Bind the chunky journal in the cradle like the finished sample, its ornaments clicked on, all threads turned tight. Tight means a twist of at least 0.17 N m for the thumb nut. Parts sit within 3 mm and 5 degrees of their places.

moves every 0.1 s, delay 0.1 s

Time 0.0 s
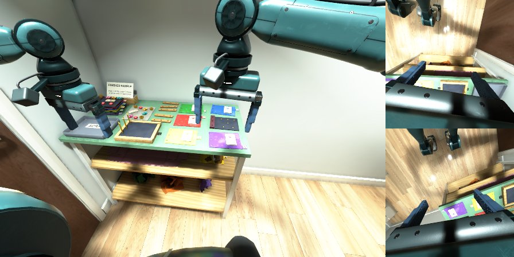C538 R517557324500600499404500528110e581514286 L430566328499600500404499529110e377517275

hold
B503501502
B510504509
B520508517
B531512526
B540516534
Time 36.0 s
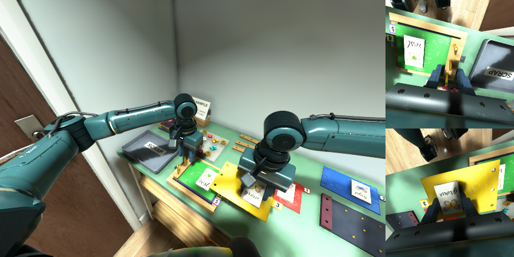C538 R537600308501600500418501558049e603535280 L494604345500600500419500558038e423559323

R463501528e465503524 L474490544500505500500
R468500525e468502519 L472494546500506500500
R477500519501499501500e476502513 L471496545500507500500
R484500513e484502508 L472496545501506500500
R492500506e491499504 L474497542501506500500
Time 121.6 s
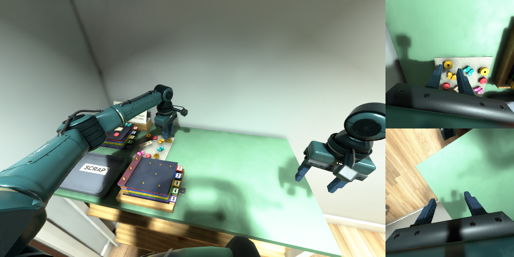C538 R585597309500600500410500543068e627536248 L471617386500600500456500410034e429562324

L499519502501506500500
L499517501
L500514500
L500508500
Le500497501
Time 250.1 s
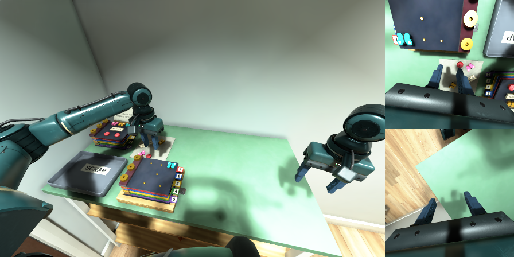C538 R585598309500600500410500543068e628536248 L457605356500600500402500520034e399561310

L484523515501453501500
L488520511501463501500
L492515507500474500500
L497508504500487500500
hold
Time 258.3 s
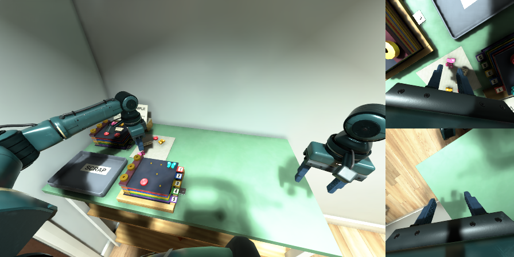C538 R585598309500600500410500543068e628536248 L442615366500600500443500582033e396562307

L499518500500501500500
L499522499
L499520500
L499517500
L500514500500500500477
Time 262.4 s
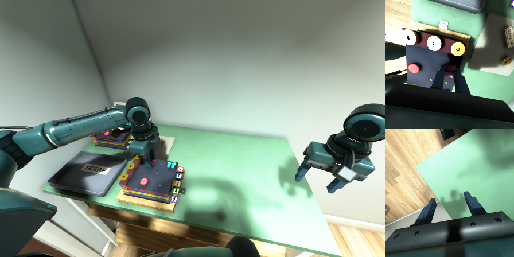C538 R585598309500600500410500543068e627536248 L462608338500600500520500598023e394561306

hold
L499498501
hold
hold
L500500500
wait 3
L500500500500500500510
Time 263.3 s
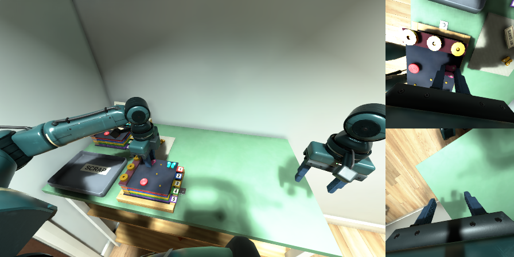C538 R585598309500600500410500543068e628536248 L461608337500600500520500598023e394561305

L500500500500500500506
L500499500
L500492500
L500482501500499500505
L499481511500489500500
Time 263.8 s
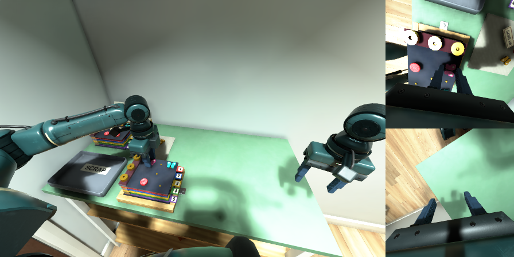C538 R585598309500600500410500543068e628536248 L461604338500600500520500598029e394560306

L496487524500477500500
L494494537500465500500
L493499545500457501500
L492501548500453501500
L491501549500452501500
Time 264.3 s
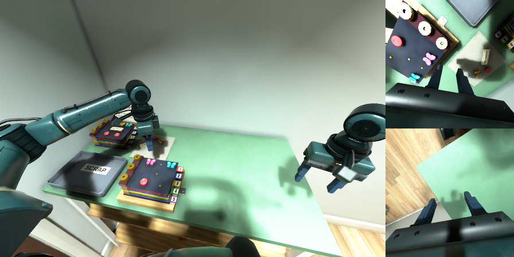C538 R585598309500600500410500543068e628536248 L459601355500600500464500593034e399560310

L491503548501451501500
L492507548501450501500
L493514546501449501500e526499515
L493520542501450501500
L494524537501453501500
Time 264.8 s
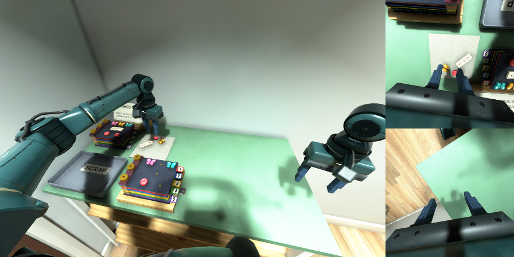C538 R585598309500600500410500543068e627536248 L455605380500600499404500528034e411561318

L495526530501458501500
L496523522501468501500
L497517514501479500500
L498510507501489500500
L500504503
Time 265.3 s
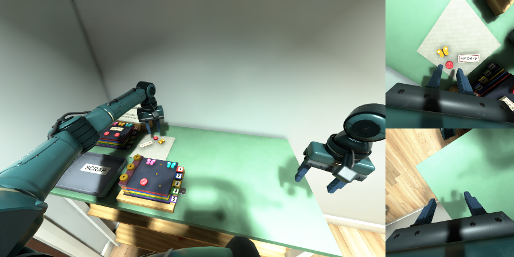C538 R585598309500600500410500543068e628536248 L452615393500600500405500469034e425563323

hold
hold
L499508501
L499517501
L499520501
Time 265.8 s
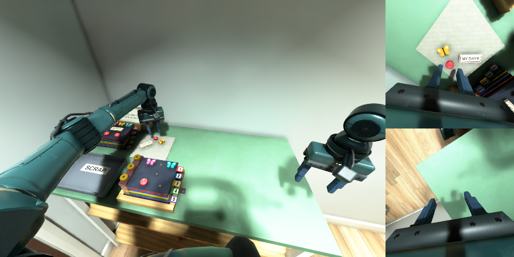C538 R585598309500600500410500543068e628536248 L452618393500600500405500469034e425563323

L499518501
L499515501
L500513500
L500507500
hold
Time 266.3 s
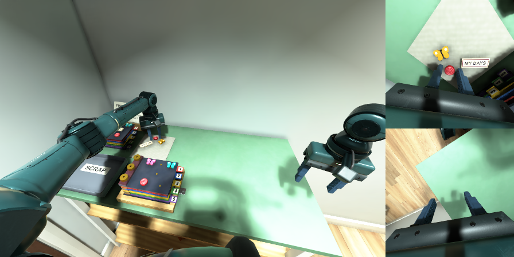C538 R585598309500600500410500543068e627536248 L452626393500600500405500469034e427567322

hold
L500500500500500500477
hold
hold
hold
L501498500
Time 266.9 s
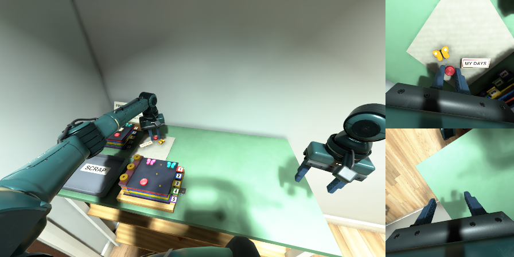C538 R585598309500600500410500543068e628536248 L452626394500600500405500469023e428567322

L501491500
L500481500
L501471497
L503466491
L505464480e476491495
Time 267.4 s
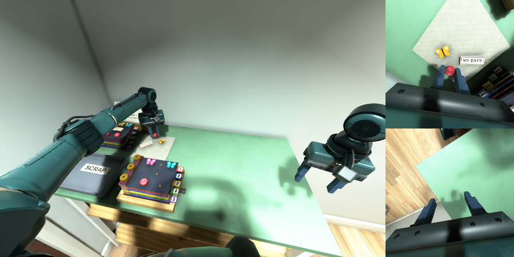C538 R585598309500600500410500543068e628536248 L453617392500600501405500469022e424564322

L508465469e470493491
L511472459
L513480454
L513487451
L514492450
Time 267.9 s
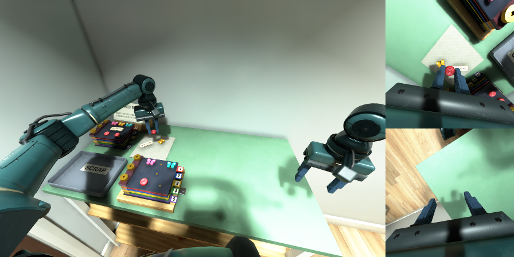C538 R585598309500600500410500543068e628536248 L457603375500600501405500469022e411563317

L514495449
L514497449
L515499449e485496491
L515500449e486491493
L515500448
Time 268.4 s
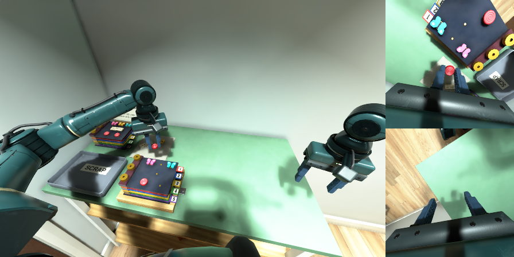C538 R585598309500600500410500543068e628536248 L464600348500600501405500469022e401564311

L515501449
L513501452
L512501458500499500500
L510501469e502498502
L507501480499500500500e500493503
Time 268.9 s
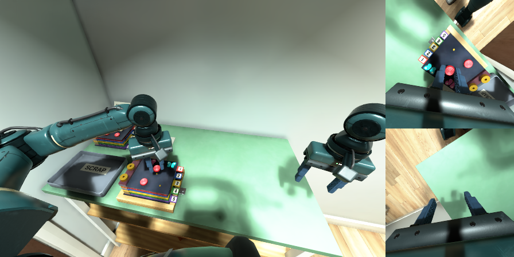C538 R585598309500600500410500543068e628536248 L471601323500600501405500468022e399564309

L503500490e500493502
hold
hold
hold
hold
L501506497
